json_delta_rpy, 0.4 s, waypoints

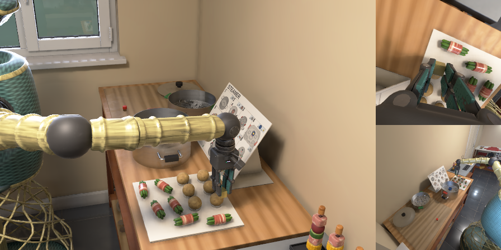R 861 -404 109, 1 1 -100, -96 -27 -1, 24. Base. Camera 598 -1535 927, 11 88 -45, 99 -11 3

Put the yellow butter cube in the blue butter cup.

{"arm": {"position": {"x": -23.2, "y": 62.9, "z": 60.0}, "rotation": {"roll": -0.1, "pitch": 0.1, "yaw": 0.0}, "grip": 0.20}}
